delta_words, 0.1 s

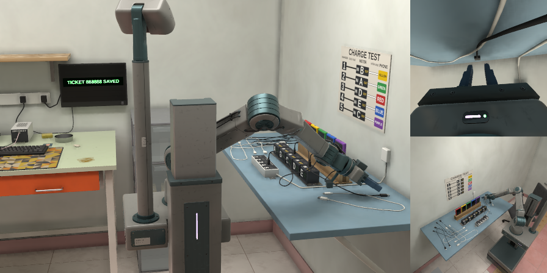R 611 632 1704, 84 55 2, -3 0 100, 27. Base. Camera 670, 0 25 97, 100 0 0

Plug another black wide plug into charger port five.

R right 15 down 12 near 2 cw 1 tipright 3 B500500500
